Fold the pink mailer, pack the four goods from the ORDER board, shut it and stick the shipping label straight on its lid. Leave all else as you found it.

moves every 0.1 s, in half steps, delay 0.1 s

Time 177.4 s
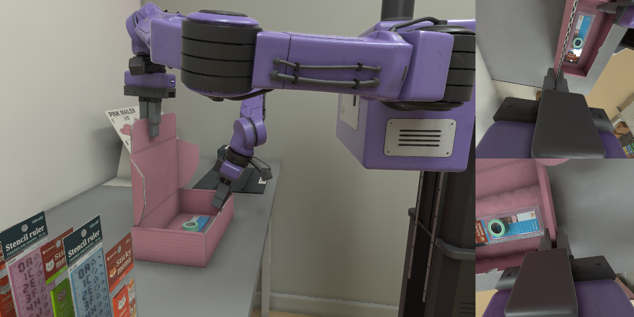C514 R484582456459591509523500597013e521490522 L451530425493600501597507478006e492493351

L470510508508500533500e501534478
L456514510513500549500
L446522513516500566500
L441530513517500575500e514566453
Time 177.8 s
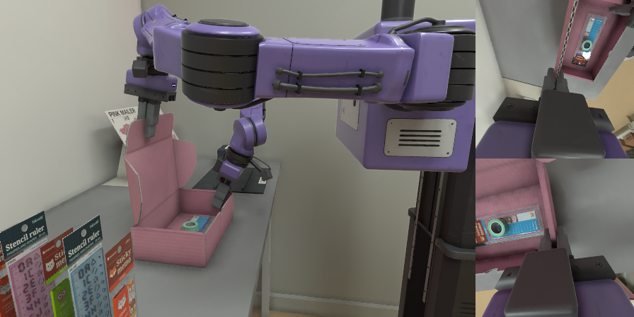C514 R484582456459591509523500597013e521490522 L447530426473596506594527479006e493499347

L438540514519500579500
L438548514519500579500
L438556514518500577500e523572465
L442560512519500576500e525572473
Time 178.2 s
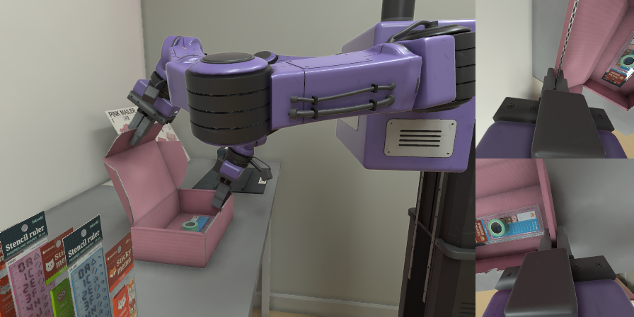C514 R484582456459591509523500597013e521490522 L437535428433572515571569484006e496510339

L447564511518500573500e525572483
L457562511517500567500e519558494
L469554512513502554500e498502506
L482546514510502540500e472432531
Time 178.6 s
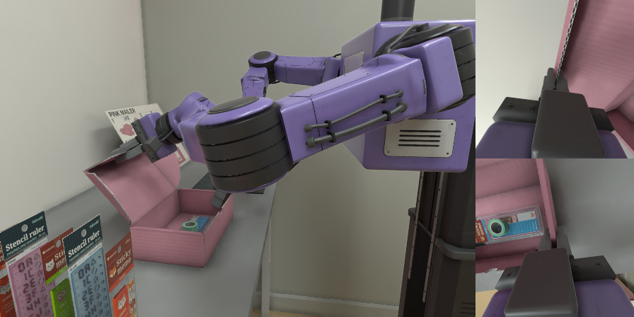C514 R484582456459591509523500597013e521490522 L428545430409535521534594493006e499520338

L486536509509502529500e457374555
L487526501504500518500e465386554
L491514498e481426536
L502498494499500494500
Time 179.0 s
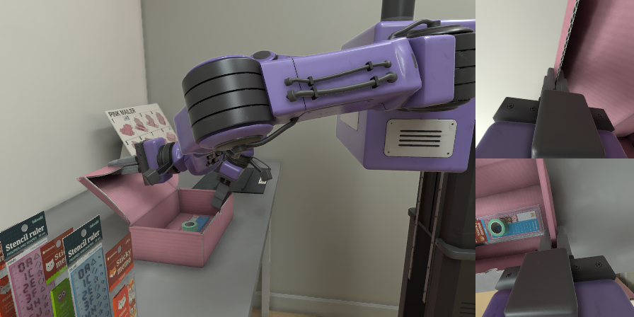C514 R484582456459591510523500597013e521490522 L426549431404517523517599496006e494502345

L513482492498500486500
L531460488493500475500
L549444484492500464500
L566436481491500458500
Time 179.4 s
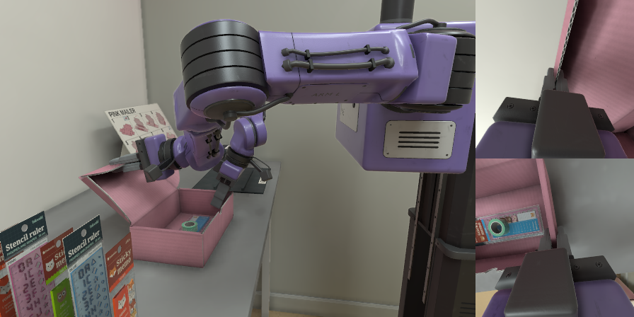C514 R484582456459590510523500597013e521491522 L429545430406526522525597494006e495494342

L577438480490500456500e523428455
L581448478490500456500e524438461
L577462480491500458500e522448467
L548478486492500470500e514468481
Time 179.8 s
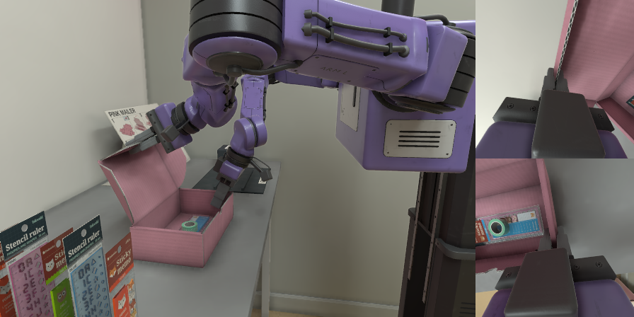C514 R484582456458590510523500597013e521491522 L442535427416551519549586488006e498483335

L516492495497500480539
L496500499
L494498501
L506492499
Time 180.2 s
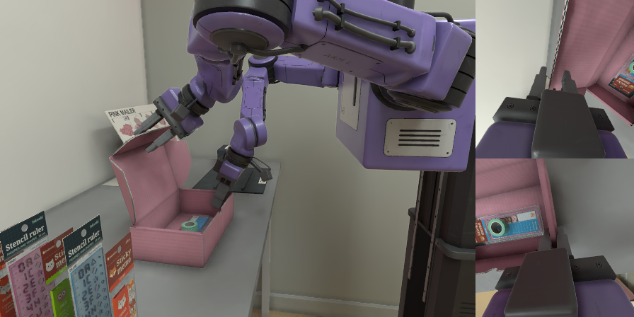C514 R484582456458590510523500597013e521490522 L446533426422560518559580487045e499481335

L519484494
L545464483502498497500
R500508500500500497521 L567446470507492490500
L563446447521478471500e540474442
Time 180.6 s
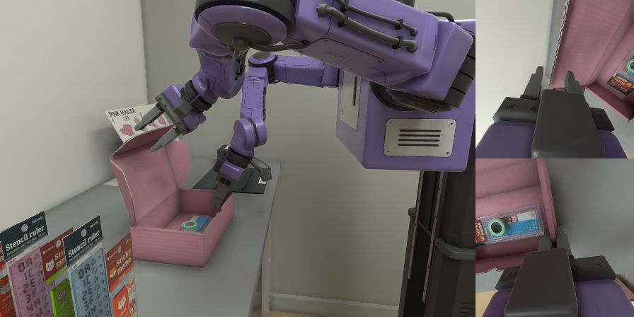C514 R484582456458590510523500597013e521490522 L451529424423561518559579488045e502478331

R500506500 L545462429536464452500e547492426
R504490498500500500500 L520478415548454438500
R511476495 L507488413551450433500
R525444493 L496496415550444432500
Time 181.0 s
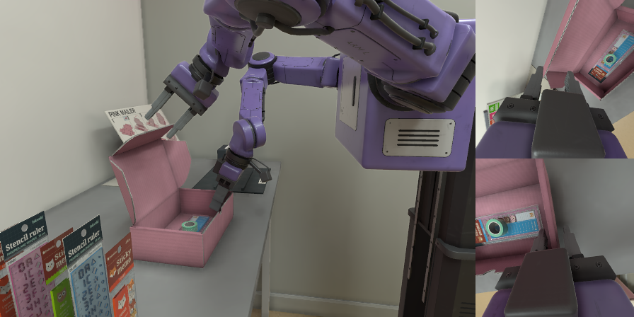C514 R484582456459591510523500597034e521490522 L458523412437576519578561517045e510477318

R538412493e519446514 L486502421547438433500
R541396512494502495500e544442542 L476510428539432437500
R534400538488506489504e568452570 L467518434529426440500
R514418572480510483500e595476597 L459524438520420443500
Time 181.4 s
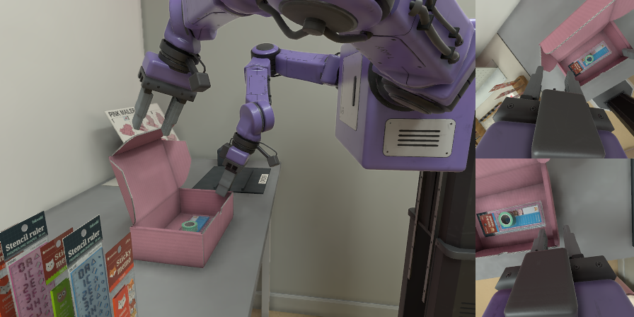C514 R490568456460591508523501597034e527481529 L456523399462590523579519558045e515479312

R496436596477514478503e611500606 L454528441513418442500
R473450604475520469500 L450532446509416444500
R451456598480526463500 L447536451505416446500
R423460578487532453500 L438550459492418450500e448490571
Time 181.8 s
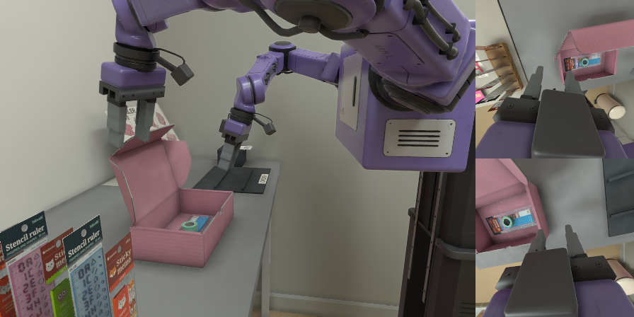C514 R489557472474596499533510594041e543481543 L448528389484597518544491589045e512478317

R406462557495538446504 L428564470479420450500e431494604
R399464540497536446500 L425576484469428455500e422504634
R400466531499534450500 L424578496461434459500e422524661
R401470524500528460500 L439566505464450468500
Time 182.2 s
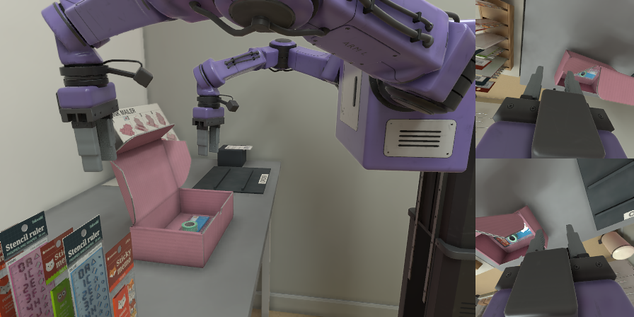C514 R475551481500600499551501586045e536478537 L438537384506600507501493600045e502477330

R391472517500520473500e416516398 L465538507476470482500
R401478509499512484500e429524408 L488516503
R434486501e455524440
Re480512473
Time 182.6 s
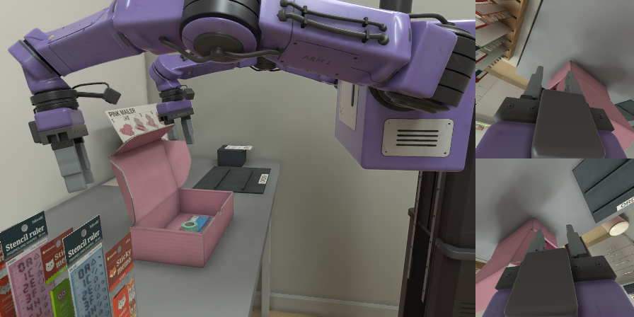C514 R456546485521598497561490578045e520480518 L430545385520598494479511597045e494482350

R494498501502502501500
R499500504
hold
hold
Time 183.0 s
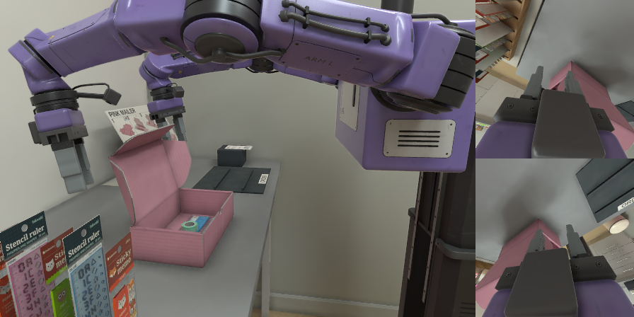C514 R454546484521598497562489578045e520481517 L431545385520598494479511597045e494482350

hold
hold
R489500465 L503502537499502502500
R476500431503500500500 L504502575497502500500
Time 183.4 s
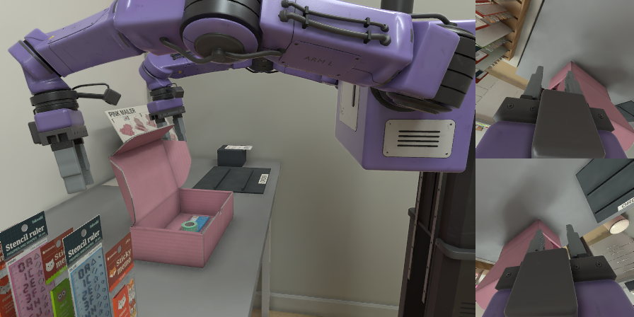C514 R454546484521598497562489578045e520481517 L430546384520598494479510597045e494482350

R470502399 L515502605
R472502393 L522502605498502499500
R478500405e475516422 L525500591e499502549
R486498425 L524498572e500502537
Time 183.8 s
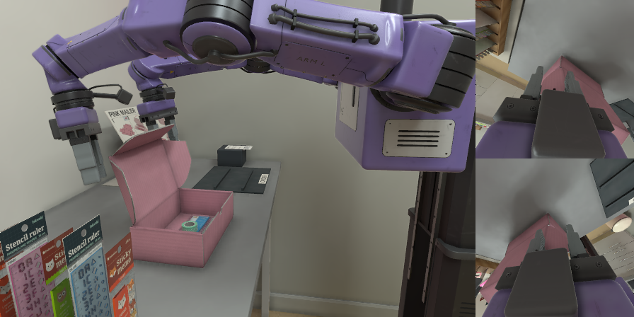C514 R449546468521598498562488577045e514482501 L433546401520598492480512597045e493482362

R493496448 L519496551e499502524
R497498463 L514498535
R497500473 L510500527
R498500479500500500490 L507500518500500500490
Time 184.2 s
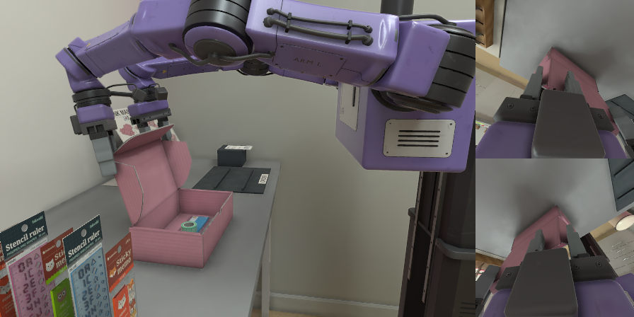C514 R448545460521598499562488577046e512484495 L436546409519598492481512597046e493482366

R501500488 L506500509
R505498496499500502500 L506498502502498501500
R515498493495500504500 L514498501507498500500
R526496492491500506500 L527496497512498501500
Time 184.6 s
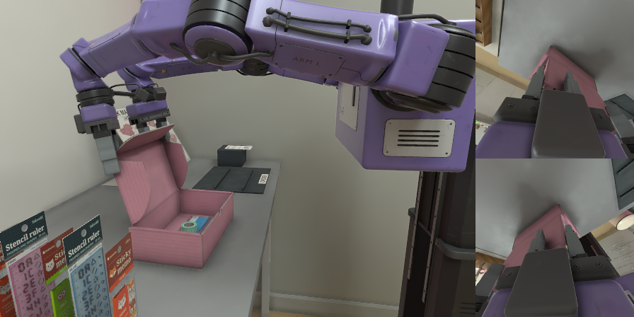C514 R448545458521598499563488577042e512483496 L436545410519598492480512597042e493481365

R543496485485502511504 L545496493520498503500
R560498482478500516500e537474604 L561500488526500505500
R577508477473498523500 L578508485534502508500e529490360
R588518475469492525500 L587518482538506508500
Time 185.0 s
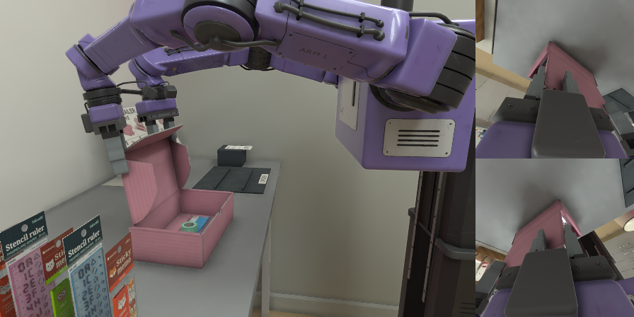C514 R455545457512599491565499576038e518477511 L443545408516599503478501598037e496477348

R595534473464482526500 L593534481544514508500
R591550470465478524500 L591550485545522506500
R579562474471474523500e548546583 L580562489540526507500
R567568477477472521500e537552562 L566568491532528506500
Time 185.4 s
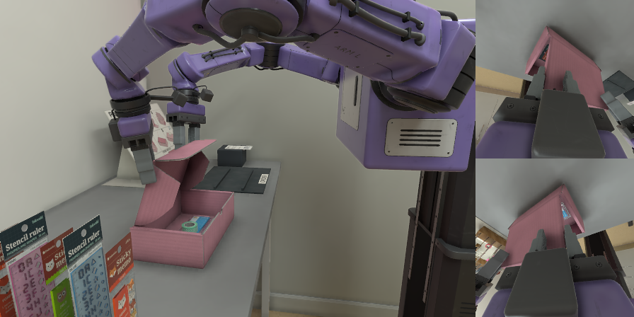C514 R470549453497596472557524578037e528480529 L458550405510596525485476596037e504482325

R550568482481472519500e529556549 L549568494527528507500
R538566486484474515500 L540566497522526507500
R525558489488476513500 L528556499516524505500
R517548490491482508500 L522546501512520504500
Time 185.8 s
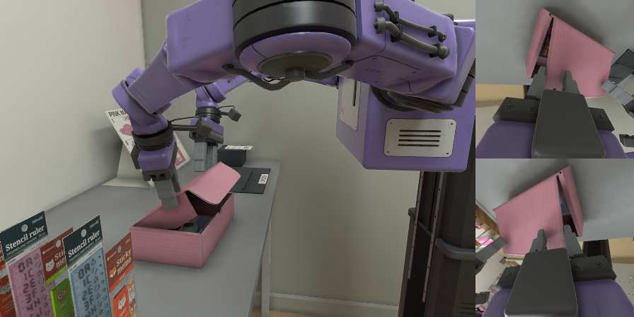C514 R478560450493592461541538583037e532489536 L467561403511592538501462592037e509490317

R510532493495486506500 L513532502508514503500
R506520495 L508520503
L505510504503504500500
L502502504e500508500
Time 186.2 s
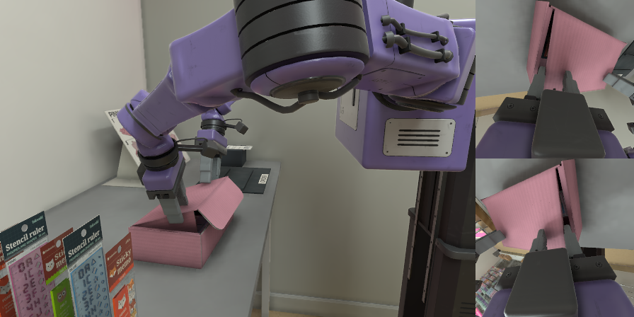C514 R480566449492591459533541585037e532491537 L469566403512591541509458590037e509492316

R497490498500504497500 L499488504500496497500e499502502
R492472501502512494500 L494472505495488496500e499492502
R482454504504520491500 L482452507491480496500
R475444507508524489500 L475444507486476495500
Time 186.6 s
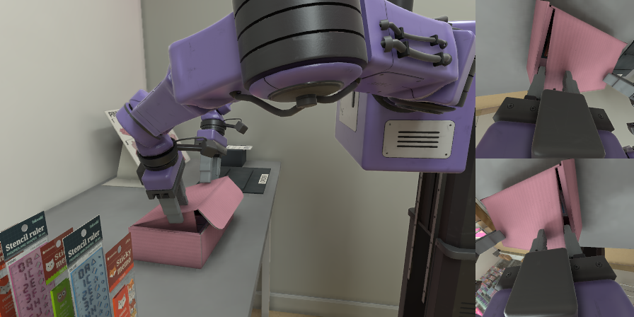C514 R479563450493591460537540584037e532489536 L468563403512591539505460591037e509491316

R467442508512524487500e483460473 L467440511483474493500
R463446510513522485500 L462444512480476493500
R464456508512518487500 L465454511482482494500
R470466508510514490510 L470466510486486495509
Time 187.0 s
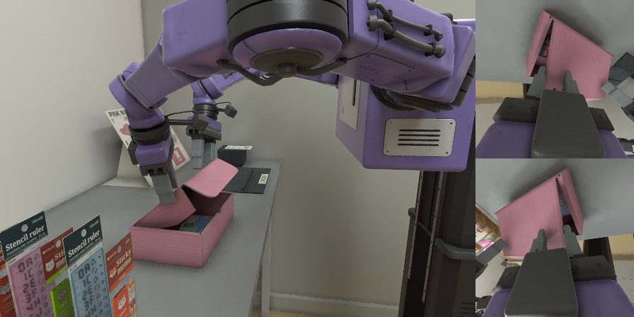C514 R474554451496594467551530580037e529482531 L462554404511594531491470595037e505484323

R478478506506508495509 L479478505
R488486513 L485486494
R500492544 L478490462500498500500
R513496577499496502500e544510552 L475490429500504503503
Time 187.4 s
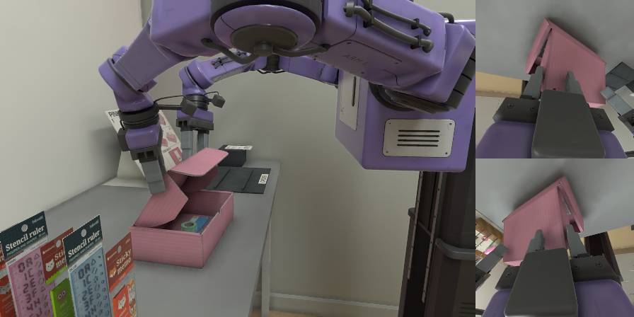C514 R471550453498596471556525579046e528480530 L459550404512596527486475596046e504482325

R536510593499470514500e567524574 L493482408501528513500
R558526587500440527507e581540582 L520472408501556526500
R559536561502416538500e577546571 L541464431501578533500
R548534533502404541510e556548549 L546462457501588536500
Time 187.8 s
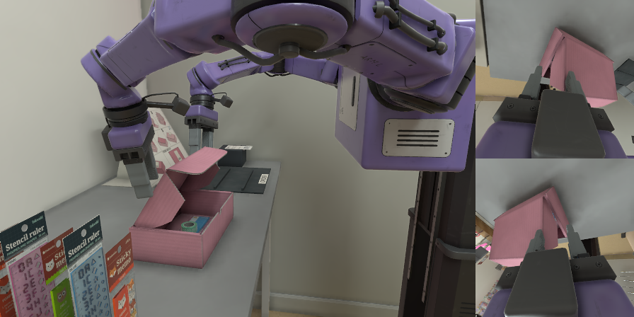C514 R476552468494595470536530588053e541485543 L458547390508596526507474596049e513484314

R527530510502398541500e535544530 L545466483498590536500
R514530498502396541507e520538517 L539472501497592535500
R507532490502396541500e512536511 L537472514495592534500
R507532483502398541508e505538506 L538474523495592531500
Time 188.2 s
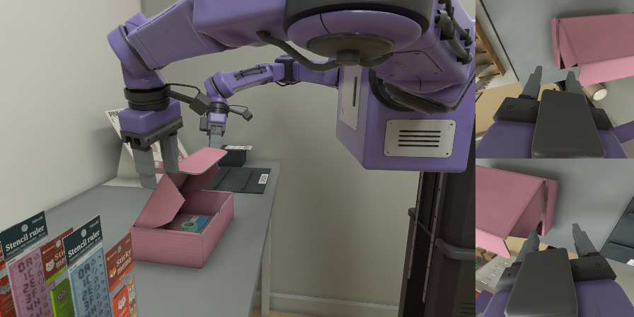C514 R481558470490594466472530591068e546492547 L466541387500597523560482578049e518485308

R508534476502398541500 L540474534490592530500
R504538468504398542508 L540476544486590529500
R499546457504398542500 L537478557481590529500e469486532
R496546452504404542500 L532480561481586526500
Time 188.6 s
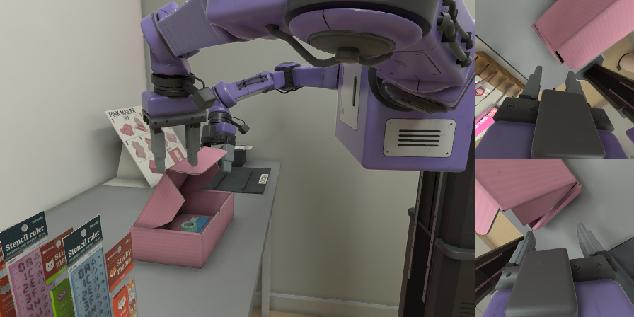C514 R483564465490592461420516557084e544498546 L472537393493598518593500536049e516483310

R497536463502432531500 L522488548485560517500
L511494525493532510500
R500504493501488506500
hold
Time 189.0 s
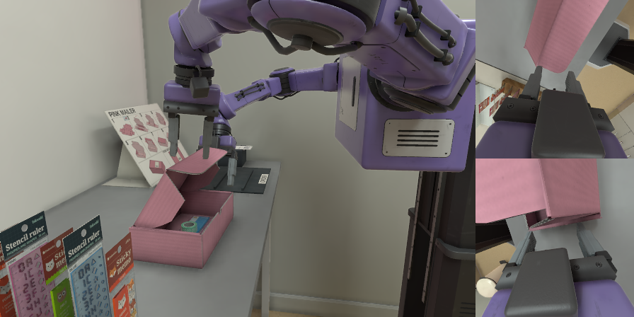C514 R482570460490590458403500524084e541501545 L476535400489599513599511502049e512481315

hold
hold
R497510498 L488480541491514498500
R494522495500502500500 L481462580482528497500
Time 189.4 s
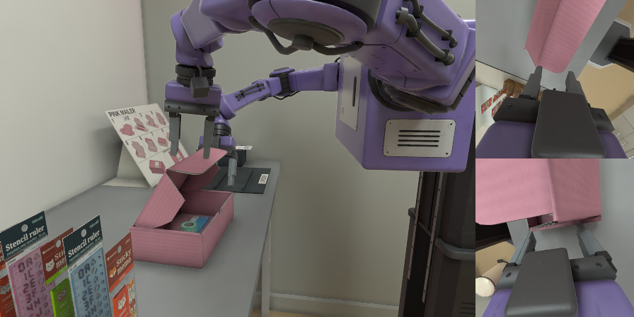C514 R482569460490591459403500523084e541501544 L476535400489598514599511502049e511481316

R494532495e492518491 L488462618480534497500e427452633
R496534499e496520495 L502482633483530500500e437464640
R499524502 L518512635487522501500e449484631
L524536622493516500500e460498622
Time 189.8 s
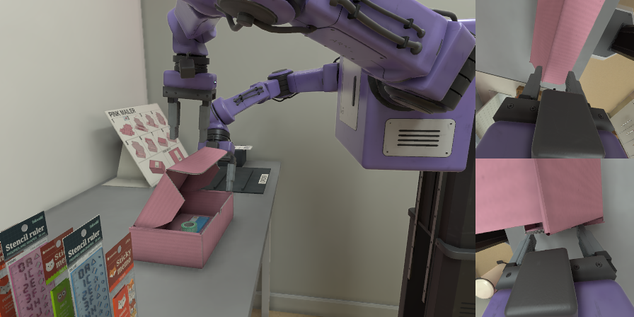C514 R481573459489590458403499524083e540504543 L474530419492600504598509483049e500473339

L514556585e472516586
L503570547500504500500e480530545
L501570516e487534515
L504564501502500501500e491530498
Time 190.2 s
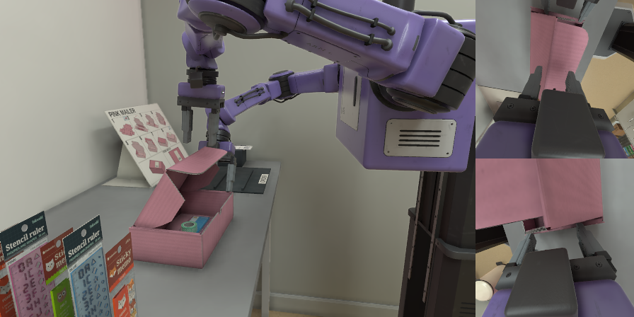C514 R481573459489590458403499524083e540504544 L477539433492600502597508477049e495477350

L507556498502500507500e495524494
L505552496504500515500e497522488
L501554498506500522500
L496552499507500525500
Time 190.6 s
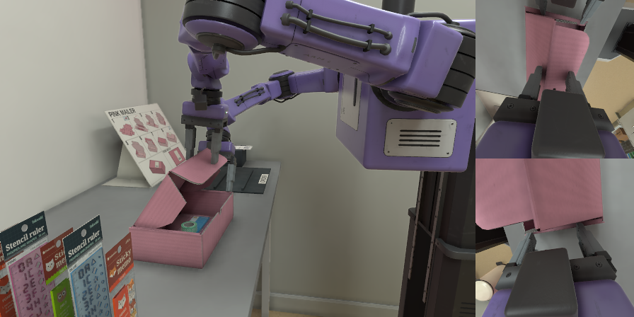C514 R481573459489590458403499524083e540504544 L478548433487599503596514477049e495481349

L494548501507500525500
L498542499507500525500
L504540498506500529500
L507538498506500529500e497514500
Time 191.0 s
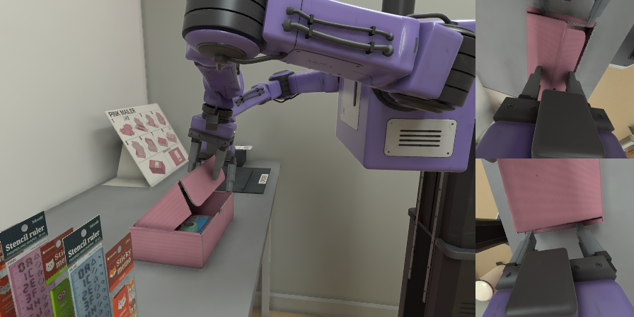C514 R481573459489590458403499524083e540504544 L478555433474596507594527478049e494483348

L507536498506500522500
L507534498503500512500
L507532498
L507534498
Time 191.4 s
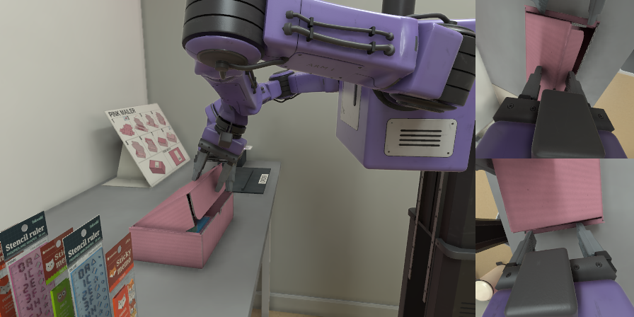C514 R481573459489590458403499524083e540504544 L480561432461591510589540479050e494485348

L507536498
L507536498
L503530500
L503524500500500497525
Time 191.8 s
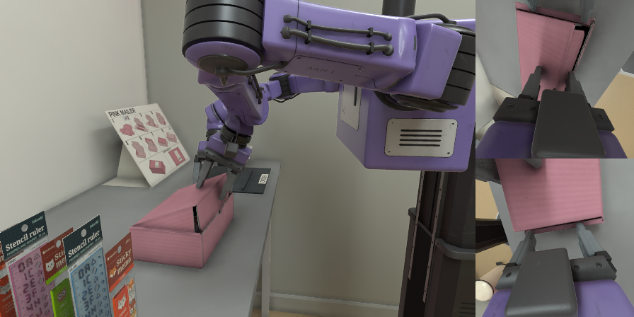C514 R481573459489590458403499524083e540504544 L483566432460591510589542479050e493487349

L508524499e498516503
L518530496e497520500
L519532494
L516536495
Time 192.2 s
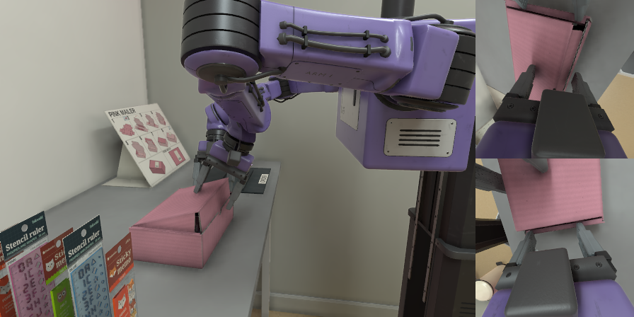C514 R481573459489590458403499524083e540504544 L484570431460591510589542479076e493490349

L511534498
L506530499
L506526499
L503522500
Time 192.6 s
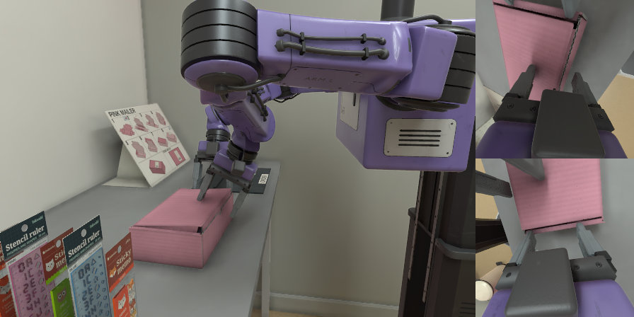C514 R481573459489590458403499524083e540504544 L486575431460591510588542479076e493492350

hold
hold
hold
R503474512 L496468492499494494496e504482481
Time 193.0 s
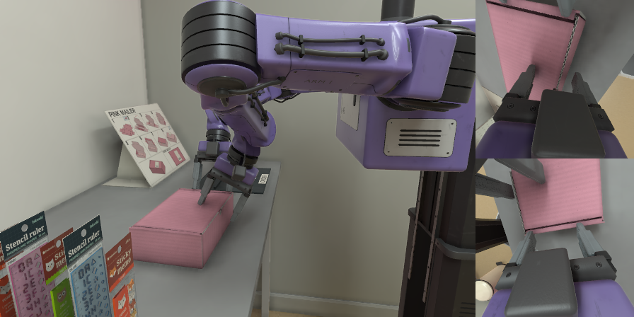C514 R481573459489590458403499524083e540504544 L486576431459591510588542479076e493493350

R508436530506500499489 L487434478502486491485e512462464
R514420565509502504500 L466420452504470488500e519454440
R524432599515504511481 L450434426506454482488e526464425
R528460625521506515500 L439454408505444479500e530476418
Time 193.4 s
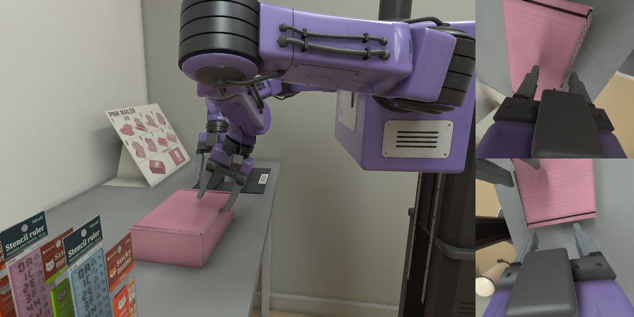C514 R482564466488591461403498524058e548499549 L482567426463593507592537489049e495487342

R528480637524508518486 L433466401507438478487e534484420
R526490643527508520500 L429470401507436478500e536486424
R528492645529510519492 L430470399509436477488e536492434
R529490643529510519500 L432470400509436477500e535496439
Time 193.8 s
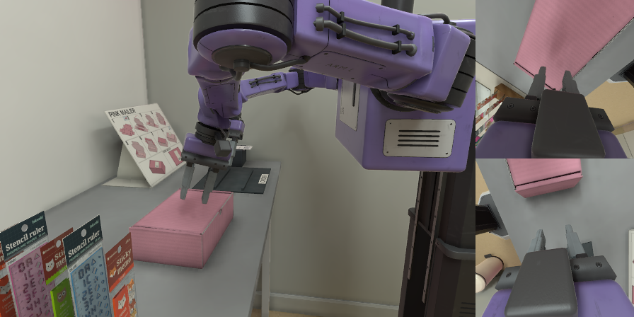C514 R487560489476594474405483528034e567498556 L471561409475597500594525525024e501484328

R529490643529510519500 L433468401508438479488e531494451
R528492645529508521500 L433470401507438478500e527496460
R530494646529508521500 L432470403507438478488e522496469
R530494646529510521500 L432470403507436478500
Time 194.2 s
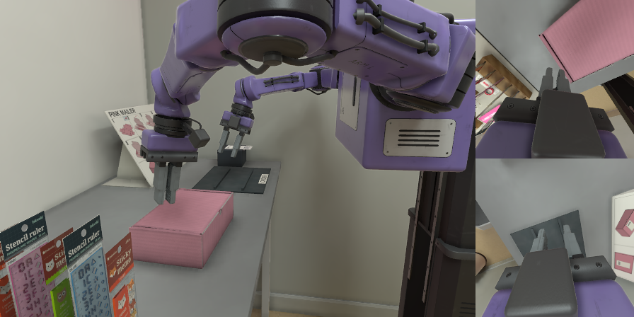C514 R491558513464593491410468529035e587498558 L460555392488599498580510559000e507484321

R531494644527510520500 L436472408507440478500
R532496642527510520500 L456480435505458486500
R537502642529510519500 L476490468503478492500
R545510638530510520500
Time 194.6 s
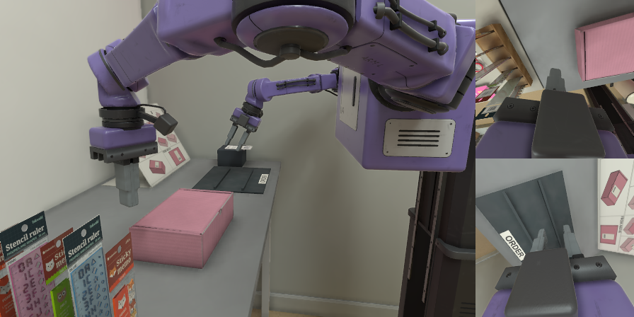C514 R496557538453588508416452527035e605500554 L450551378500600501559499581000e508483319

R553516633529510521500
R559520630527510520500 L500500500
R563524628527510520500
R563526628527510520500
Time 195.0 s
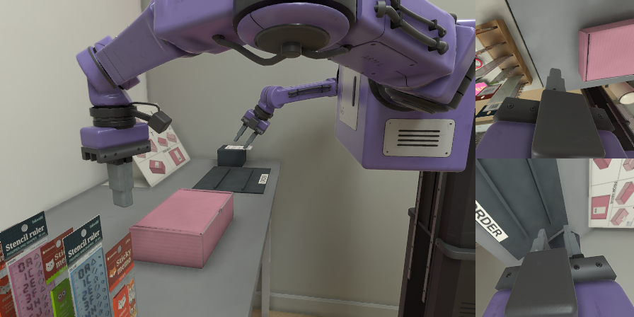C514 R505560561444579524424439523035e620502547 L450551378500600501557499582000e508483319

R562526625527510520500
R561526627527510520500
R560524618526508519500
R543518584518506513500
